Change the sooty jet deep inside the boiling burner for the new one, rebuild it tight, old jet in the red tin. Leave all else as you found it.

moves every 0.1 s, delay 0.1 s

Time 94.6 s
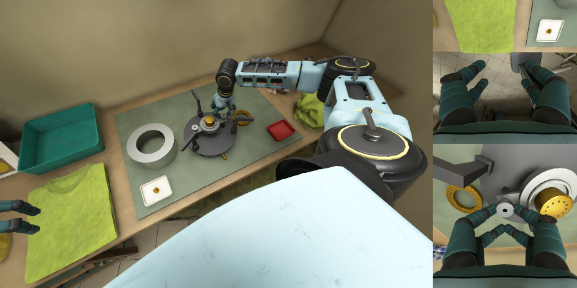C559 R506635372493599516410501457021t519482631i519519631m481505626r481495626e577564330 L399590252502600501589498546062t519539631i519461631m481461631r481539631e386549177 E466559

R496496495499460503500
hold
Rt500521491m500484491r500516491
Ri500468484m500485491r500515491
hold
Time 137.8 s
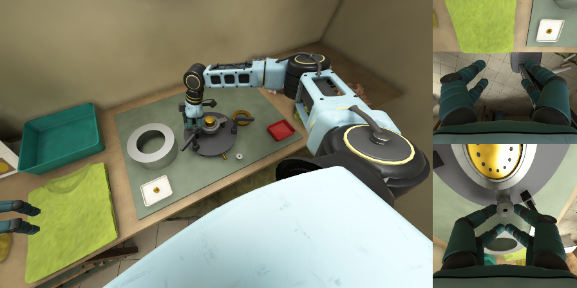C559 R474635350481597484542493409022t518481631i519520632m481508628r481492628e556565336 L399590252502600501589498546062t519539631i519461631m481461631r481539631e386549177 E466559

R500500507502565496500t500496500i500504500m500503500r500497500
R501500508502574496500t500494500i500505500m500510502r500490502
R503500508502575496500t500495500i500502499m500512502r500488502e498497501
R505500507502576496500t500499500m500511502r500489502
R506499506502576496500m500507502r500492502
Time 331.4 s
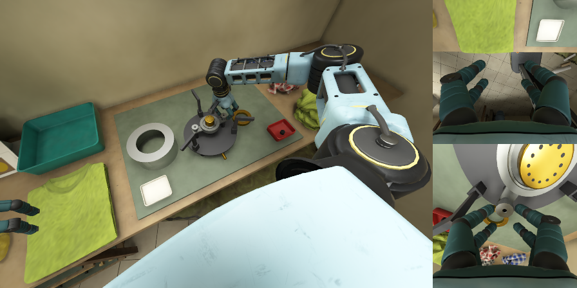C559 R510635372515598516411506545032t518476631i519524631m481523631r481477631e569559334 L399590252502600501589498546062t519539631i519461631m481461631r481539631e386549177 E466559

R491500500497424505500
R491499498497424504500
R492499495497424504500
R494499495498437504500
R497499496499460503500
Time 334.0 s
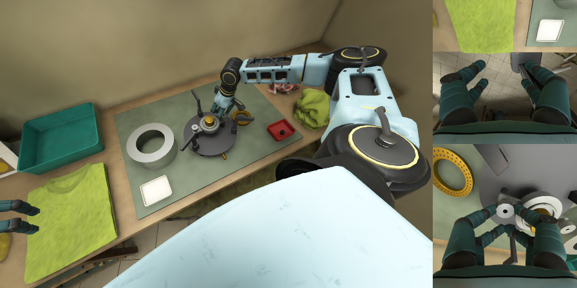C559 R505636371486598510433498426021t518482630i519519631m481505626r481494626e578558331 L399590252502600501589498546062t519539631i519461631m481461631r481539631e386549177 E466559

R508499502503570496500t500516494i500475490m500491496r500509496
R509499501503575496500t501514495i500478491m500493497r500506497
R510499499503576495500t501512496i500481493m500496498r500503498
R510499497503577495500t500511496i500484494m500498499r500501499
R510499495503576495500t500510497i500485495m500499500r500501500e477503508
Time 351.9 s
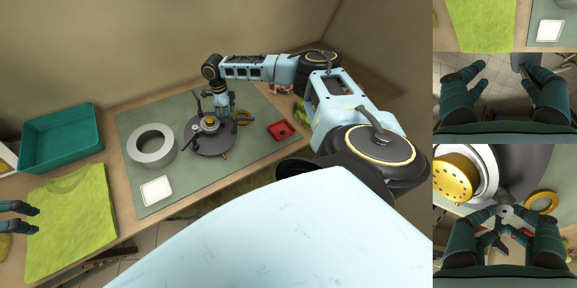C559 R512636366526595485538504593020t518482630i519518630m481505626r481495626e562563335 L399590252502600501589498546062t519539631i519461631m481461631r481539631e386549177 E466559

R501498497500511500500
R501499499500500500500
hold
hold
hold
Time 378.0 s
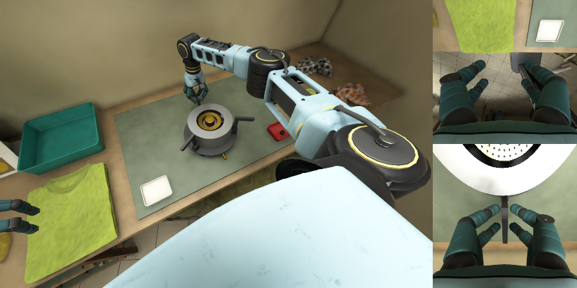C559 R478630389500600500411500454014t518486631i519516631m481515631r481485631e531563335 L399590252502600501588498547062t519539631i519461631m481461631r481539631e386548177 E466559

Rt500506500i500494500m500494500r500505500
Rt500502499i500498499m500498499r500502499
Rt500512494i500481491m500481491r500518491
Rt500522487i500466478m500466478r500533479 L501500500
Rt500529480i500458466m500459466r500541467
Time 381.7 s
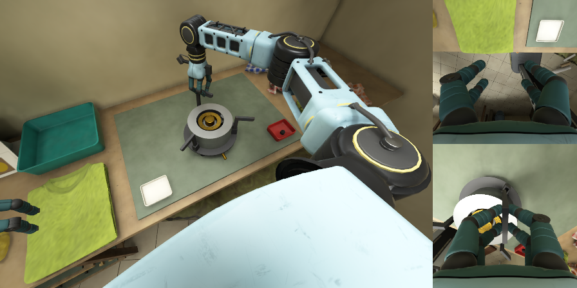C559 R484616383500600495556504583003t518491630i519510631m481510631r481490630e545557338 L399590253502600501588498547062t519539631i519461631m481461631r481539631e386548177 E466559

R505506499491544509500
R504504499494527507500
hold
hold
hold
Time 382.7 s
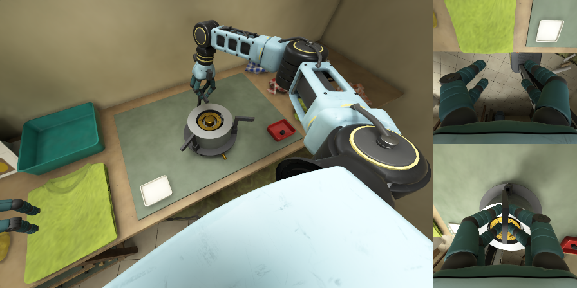C559 R485618382486598489587518546003t518491630i519510631m481510631r481490630e550559338 L399590253502600501588498547062t519539631i519461631m481461631r481539631e386547177 E466559

R501500499
R500502499501500499500
R501503500502499498500
R502504500
R503503500
R504502500
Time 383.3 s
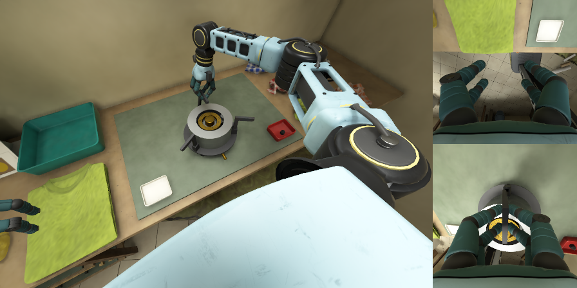C559 R485620382487599490587516546003t518491630i519510631m481510631r481490630e550559338 L399590253502600501588498547062t519539631i519461631m481461631r481539631e386547177 E466559

R504501500
R504501501
R503502500
R500502499501500498500
R498502498502500497500
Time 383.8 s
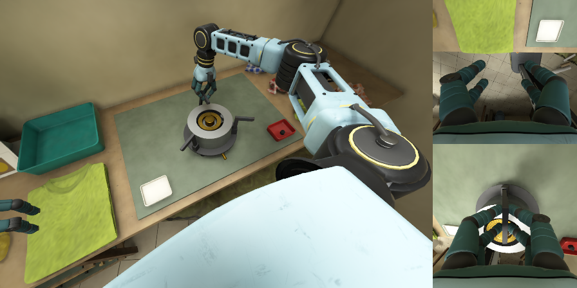C559 R486621383488599490587516547003t518491630i519510631m481510631r481490630e550560338 L399590253502600501588498547062t519539631i519461631m481461631r481539631e386547177 E466559

R496502497502500496500
R496503496502500496500
R495503496502500496500
R496503496503500496500
R496503496503500495500t500526484i500459466m500460466
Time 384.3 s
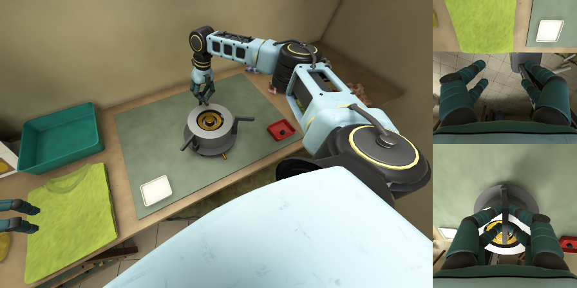C559 R485623382493599492588510547003t518491630i519510631m481510631r481490630e548560338 L399590253502600501588498547062t519539631i519461631m481461631r481539631e386547177 E466559

R496503496503500495500
R496504496502500496500
R497504497502500496500
R497505497502500497500
R498505497502500497500
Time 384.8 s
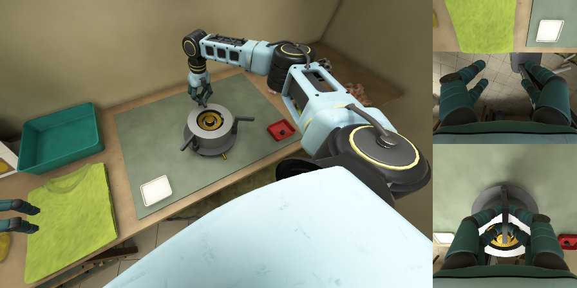C559 R483625381499600496588503547003t518491630i519510631m481509631r481490630e545560338 L399590253502600501588498547062t519539631i519461631m481461631r481539631e386547177 E466559

R498505497502500497500
R499505498
R500505498
R501505499
R501505499
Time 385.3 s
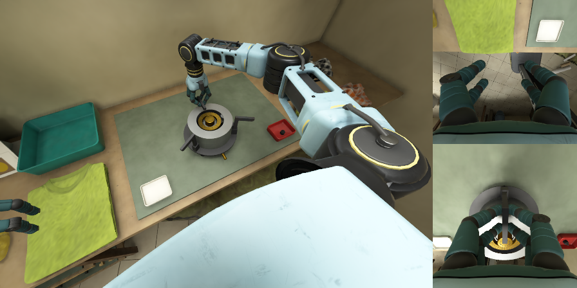C559 R482627381503600498588498547003t518491630i519510631m481509631r481490630e542561337 L399590253502600501588498547062t519539631i519461631m481461631r481539631e386547177 E466559

R501505499t500514493i500476486m500476486r500523487
R501503499t500499500i500500499m500499500r500499500
Rt500498500i500502500m500502500r500498500
Rt500496500i500504500m500504500r500496500
Rt500493500i500507500m500508500r500493500
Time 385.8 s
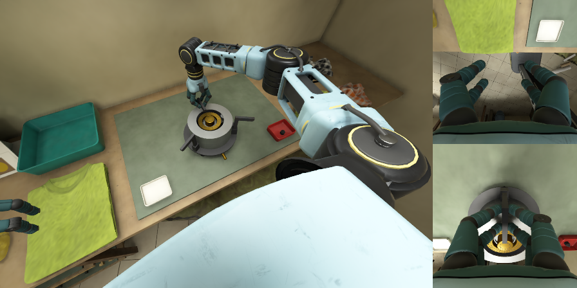C559 R482630381503600498588498547007t518489631i519512631m481511632r481488631e542562337 L399590253502600501588498547062t519539631i519461631m481461631r481539631e386547177 E466559

Rt500493500i500507500m500508499r500493500
Ri500504500m500505500r500496500
Rr500498500
hold
hold
R501486499
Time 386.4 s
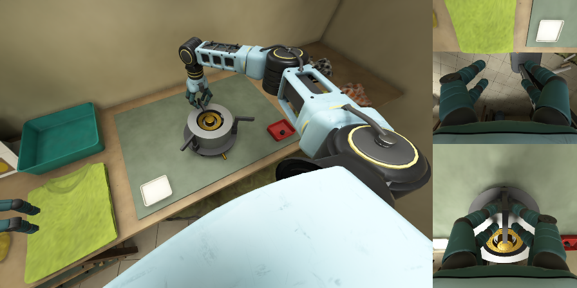C559 R482629381503600498588498547022t518481631i519519631m481519631r481481631e542562337 L399590253502600501588498547062t519539631i519461631m481461631r481539631e386547177 E466559

R504473497500498500500t500499501i500502500m500501500r500498500
R518467490500489500500
R535471482500478501500t500499500r500499500e546484501
R551484474500467501500
R560495470500461501500
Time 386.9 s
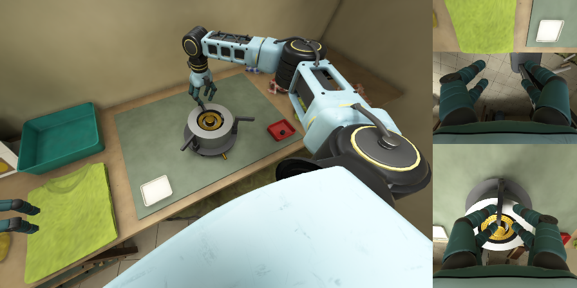C559 R488620378503600500580498560024t518480631i519521631m481520631r481479631e550558338 L399590253502600501588497547062t519539631i519461631m481461631r481539631e386547177 E466559

R564504467499459501500
R564507466499458501500
R563508467499458501500
R560507468499459501500
R551506473498466500500
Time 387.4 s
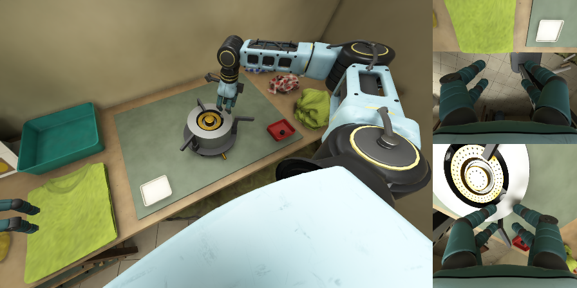C559 R514621365500600501533498594025t518480631i519521631m481520631r481479631e578556331 L399590253502600501588498547062t519539631i519461631m481461631r481539631e386547177 E466559

R539505478498474500500
R523503487499484500500
hold
hold
R501500499
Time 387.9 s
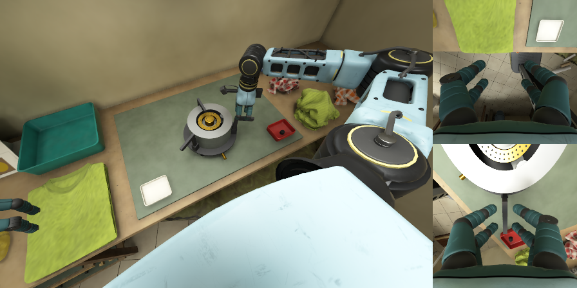C559 R526623359499600501504499600025t518480631i519521631m481520631r481479631e592555322 L399590253502600501588498547062t519539631i519461631m481461631r481539631e386547178 E466559

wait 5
R500500499
hold
hold
R500506499
R500512500
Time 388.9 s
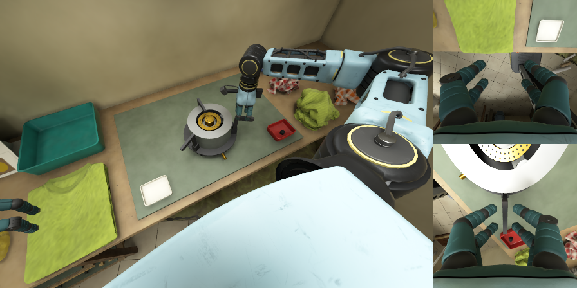C559 R526623358500600500504500600025t518480631i519521631m481520631r481479631e592555321 L399590253502600501588498547062t519539631i519461631m481461631r481539631e386547178 E466559

R500516500
R500517500
R501513499
hold
R501502499500500500500
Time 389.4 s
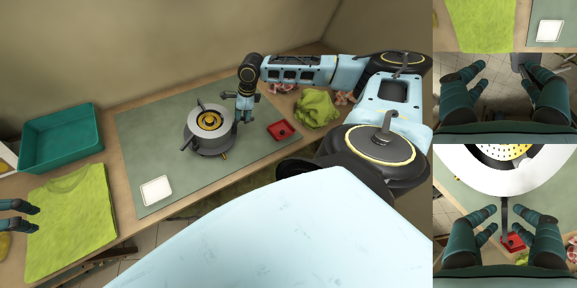C559 R526629359500600500504500600025t518480631i519521631m481520631r481479631e591556322 L399590253502600501588498547062t519539631i519461631m481461631r481539631e386547177 E466559

hold
R500500499t500504500i500495500m500494500r500505500
hold
Rt500504500i500495500m500494500r500505500
Rt500504500i500495500m500494500r500505500
Rt500504500i500495500m500494500r500505500
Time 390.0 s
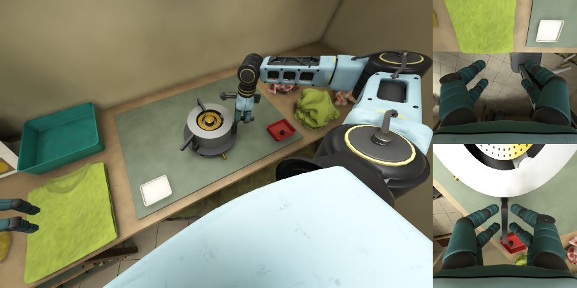C559 R526630359500600500504500600017t518483631i519516631m481515631r481484631e591556322 L399590253502600501588498547062t519539631i519461631m481461631r481539631e386547177 E466559

Rt500504500i500495500m500494500r500505500
Rt500504500i500495500m500494500r500505500
Rt500504500i500495500m500499499r500500499
Rt500505498i500492496m500490495r500509496
Rt500516492i500475486m500473485r500526486
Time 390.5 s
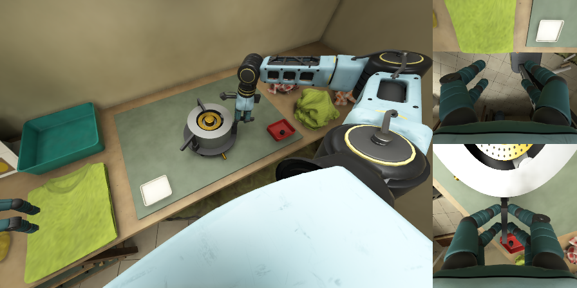C559 R526630359500600500504500600007t518488631i519511632m481511632r481487632e591556322 L399590253502600501588498547062t519539631i519461631m481461631r481539631e386547178 E466559

Rt500525484i500463472m500461471r500539472
Rt500528482i500460468m500459467r500542468
Rm500459466r500541468
Rt500526483
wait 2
R501488499
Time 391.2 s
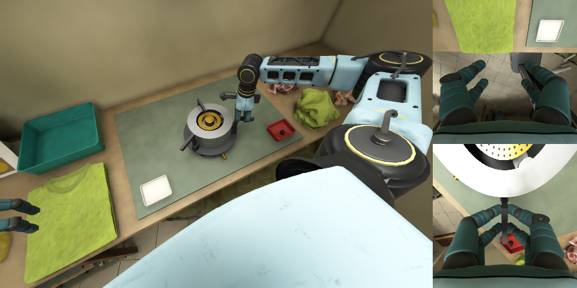C559 R526630359500600500504500600003t518490630i519509631m481509631r481490631e591556322 L399590253502600501588498547062t519539631i519461631m481461631r481539631e386547177 E466559

R501477499
R501467499
R500464498500499500500
R499466500500490499500
R497472502500477498500
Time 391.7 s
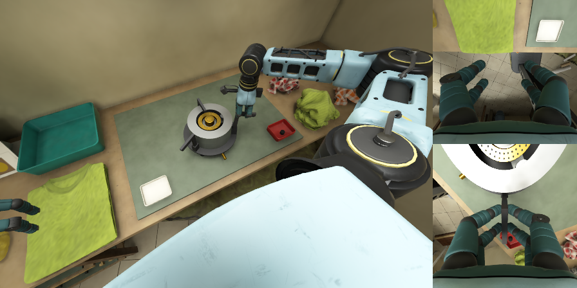C559 R526621358500600500504500600003t518490630i519509631m481509631r481490631e592555321 L399590253502600501588498547062t519539631i519461631m481461631r481539631e386547177 E466559

R496482505500460498500e493496507
R495492507500446497500e491497508
R494497507501437498500e492497507
R494500506501433499500
R493500505501432500500
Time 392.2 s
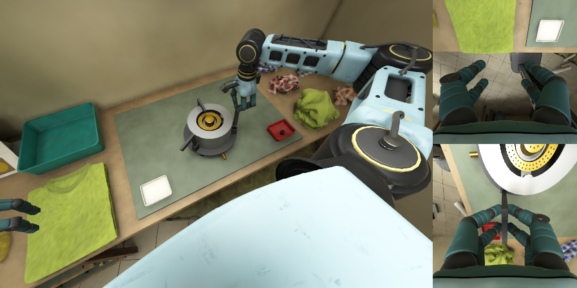C559 R525614361503600501450500586003t518490630i519509631m481509631r481490631e590553323 L399590253502600501588498547062t519539631i519461631m481461631r481539631e386547177 E466559

R493501504500432500500
R492501502500432500500
R491500501500432500500
R490500498500432500500
R491501497500432500500
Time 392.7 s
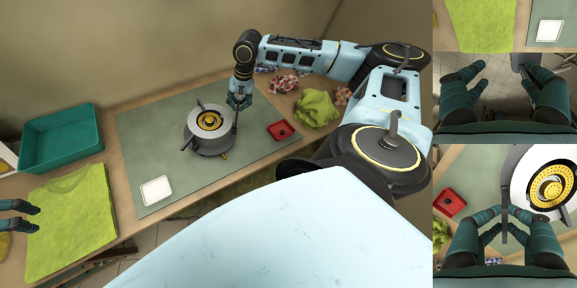C559 R521615363500600503400500506003t518490630i519509631m481509631r481490631e588554324 L399590253502600501588498547062t519539631i519461631m481461631r481539631e386548177 E466559

R492501495500432501500
R493502495499432502500e497498503
R495504496495432504500
R496506499491435506500
R497507501488444506500
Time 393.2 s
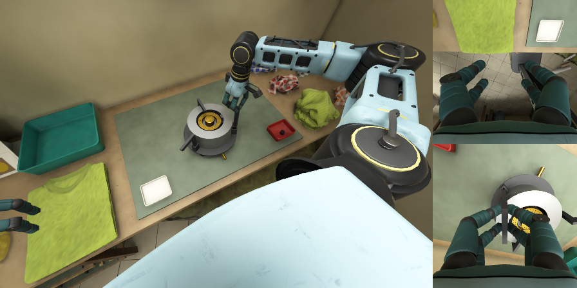C559 R517616361496600499440497420003t518490630i519509631m481509631r481490631e587554326 L399590253502600501588498547062t519539631i519461631m481461631r481539631e386548177 E466559

R498506502489456504500
R499503501493473502500
R500501500497487501500
hold
hold
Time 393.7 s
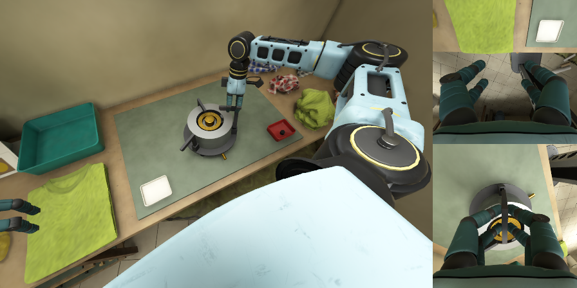C559 R517619362496598483495483402003t518490630i519509631m481509631r481490631e582555328 L399590253502600501588498547062t519539631i519461631m481461631r481539631e386547177 E466559

R501498499500500500500
hold
hold
R500500499499499500500
R501502499498499501500
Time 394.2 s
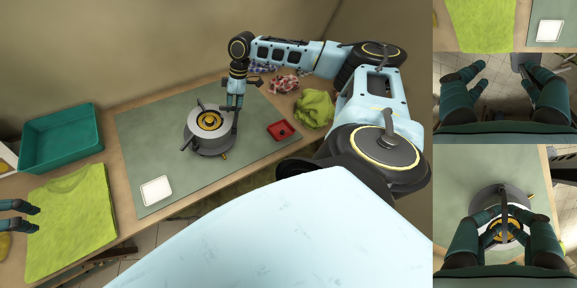C559 R517619362496598483495483402003t518490630i519509631m481509631r481490631e582555328 L399590253502600501588498547062t519539631i519461631m481461631r481539631e386547177 E466559

R501503500497499501500
R501503501t500525484i500460467
R501503502
R501502502
R501502503
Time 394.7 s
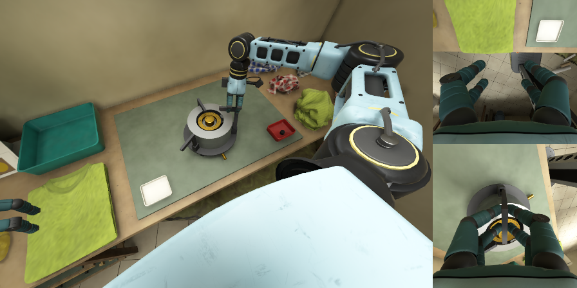C559 R517620362495598480496480402003t518490630i519509631m481509631r481490631e581556329 L399590253502600501588498547062t519539631i519461631m481461631r481539631e386548177 E466559

R501501503
R501501501501500500500
R500502497503500500500
R500502495504500500500
R500502493505500500500
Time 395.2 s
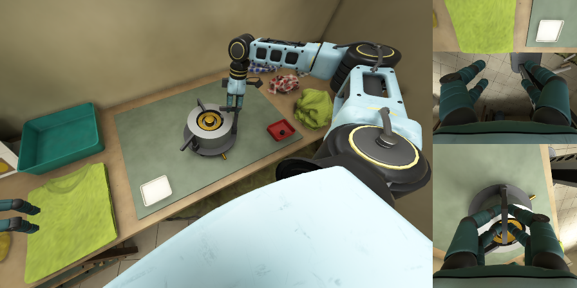C559 R517622363495598481497481402003t518490630i519509630m481509631r481490631e581556329 L399590253502600501588498547062t519539631i519461631m481461631r481539631e386548177 E466559

R500502493505500500500
R500503493505500500500
R500504494505500500500
R500504494505500500500
R500504494505500500500
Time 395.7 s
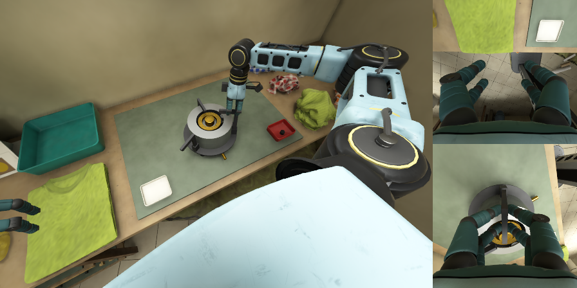C559 R517623361495599488496488401003t518490630i519509630m481509631r481490631e584556328 L399590253502600501588498547062t519539631i519461631m481461631r481539631e386547177 E466559

R500504494505500500500
R501504494504500500500
R501504495504500500500
R500504495503500500500
R500505496503500500500
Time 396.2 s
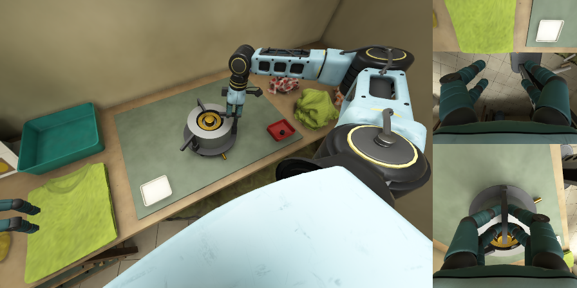C559 R517625359495600494496494400003t518490630i519509630m481509631r481490631e586556326 L399590253502600501588498547062t519539631i519461631m481461631r481539631e386547177 E466559

R500505497
R501505498
R501505499
R501506499
R500505499t500513493i500477486m500476486r500523487
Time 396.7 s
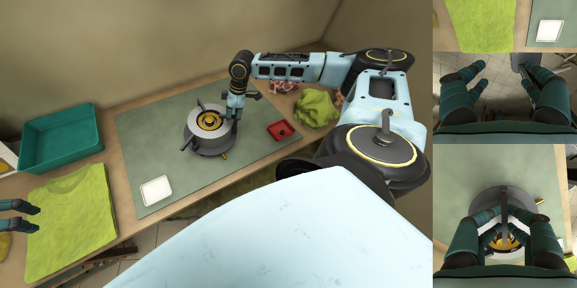C559 R517628359495600497496497400003t518490630i519509630m481509631r481490631e586557326 L399590253502600501588498547062t519539631i519461631m481461631r481539631e386547177 E466559

Rt500499500i500499500m500499500r500499500
Rt500498500i500502500m500502500r500498500
Rt500497500i500504500m500504500r500497500
Rt500494500i500508499m500509499r500494499
Rt500493501i500508500m500509500r500494500
